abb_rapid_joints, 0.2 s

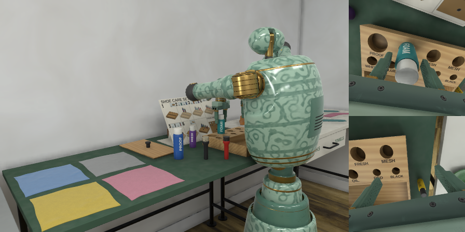R joints -20 131 9 137 114 -55 72, 343 -308 145, 0 0 -100, 0 -100 0, 110. L joints 90 -5 -87 85 118 -113 119, 413 -103 133, 1 0 -100, -14 -99 0, 60. Torso joints 298. Base. Camera -481 1285 466, 66 -73 -18, -74 -67 -3
T_ROB_R: MoveAbsJ [-20.4,131.2,9.3,136.8,114.0,-55.4,72.2], vmax, fine, tool0;
T_ROB_R: g_MoveTo 110.0;
T_ROB_L: MoveAbsJ [90.2,-5.1,-87.3,85.0,117.9,-113.4,119.1], vmax, fine, tool0;
T_ROB_L: g_MoveTo 59.7;
Set_torso [298.2];
Set_base [0.0,0.0,0.0];

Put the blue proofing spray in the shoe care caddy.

T_ROB_L: MoveAbsJ [94.5,-5.3,-86.4,85.2,122.9,-114.8,120.4], vmax, fine, tool0;
